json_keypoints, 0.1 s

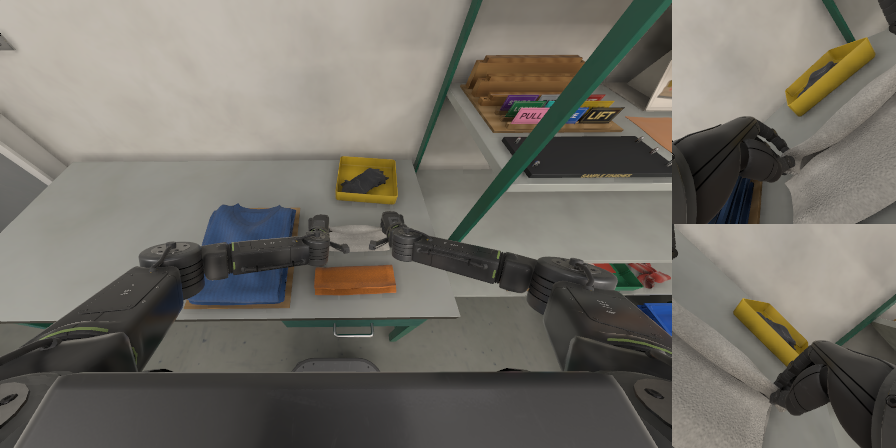R 562 -164 194, 32 0 -95, 95 1 32, 0, tips 12 28 105, 17 39 104, 4 40 106, -11 38 102, -23 40 92. L 551 38 190, 32 0 -95, -95 -1 -32, 0, tips 16 -41 102, 17 -56 105, 2 -40 106, -11 -42 103, -24 -44 92. Base. Head 0 54. Camera 127 -1 825, 58 0 -82, 0 -100 0
{"right": {"points": [523.4, -164.7, 307.3, 552.1, -164.3, 190.4, 571.0, -164.2, 196.7], "thumb": [12.4, 27.9, 104.7], "index": [17.1, 39.3, 104.4], "middle": [3.7, 40.0, 106.1], "ring": [-11.0, 38.3, 101.7], "little": [-23.3, 39.9, 92.2]}, "left": {"points": [513.5, 37.6, 304.3, 541.9, 37.4, 187.2, 560.9, 37.6, 193.5], "thumb": [16.3, -41.4, 102.0], "index": [17.1, -55.8, 104.6], "middle": [2.4, -39.6, 106.0], "ring": [-10.9, -42.1, 102.5], "little": [-23.6, -43.7, 91.8]}, "base": [0.0, 0.0, 0.000], "head": [-0.002, 0.951]}

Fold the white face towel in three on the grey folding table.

{"right": {"points": [511.5, -164.1, 297.9, 542.3, -163.7, 181.5, 561.1, -163.6, 188.2], "thumb": [16.9, 62.9, 86.7], "index": [16.0, 23.6, 96.4], "middle": [4.4, 28.3, 99.1], "ring": [-11.0, 38.1, 101.6], "little": [-23.3, 40.6, 92.1]}, "left": {"points": [500.8, 38.2, 294.0, 531.1, 38.0, 177.4, 550.0, 38.2, 184.1], "thumb": [17.7, -65.4, 86.7], "index": [16.7, -40.9, 99.7], "middle": [4.3, -29.1, 99.3], "ring": [-10.9, -42.0, 102.5]}, "base": [0.1, 0.2, 0.000]}
